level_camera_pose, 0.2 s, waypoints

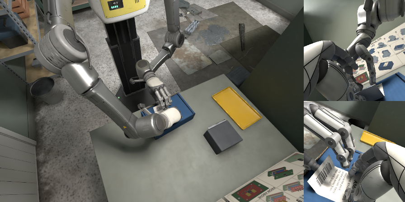R 53 671 309, -8 96 27, 89 -6 45, 26, tips 15 30 134, 25 72 136, 7 71 136, -11 73 131. L 25 646 358, 33 61 -72, -36 78 51, 57, tips 13 -14 134, 25 -87 135, 6 -87 135, -11 -87 131. Base. Camera 766, -3 86 51, 100 3 0
R513668327492596527589494545026t500500500i500500500m500500500r500500500 L506662340533561428464578551057t500500500i500500500m500500500r500500500 B500500500

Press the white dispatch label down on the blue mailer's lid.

R513669328492596527589494545026i500500499r499501500 L506661340533561428464578551057r500499500
